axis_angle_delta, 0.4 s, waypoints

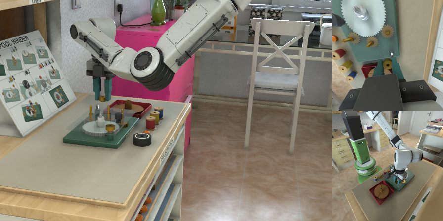R 788 -129 97, -1 -1 -100, 100 0 -1, 25. Base. Camera 281 1294 554, 19 -93 -32, -98 -21 3

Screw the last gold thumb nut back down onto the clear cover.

position: 1.5 1.0 -0.5; rotation: 0.02 -0.03 1.00 9.1; gripper: 0.0
base: 0.0 0.0 0.0
